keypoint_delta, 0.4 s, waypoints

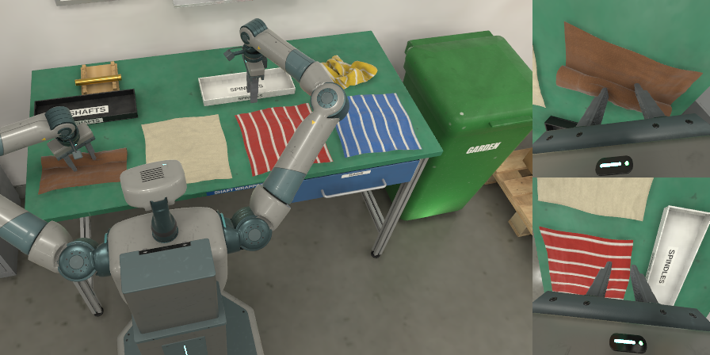R 8 1205 1278, 0 100 0, -24 0 97, 43. L -548 1303 1032, -4 97 22, -77 11 -63, 60. Base. Camera 2195, 4 80 60, 100 -5 0

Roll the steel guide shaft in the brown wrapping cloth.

R500500501 L500494501495500492502503498
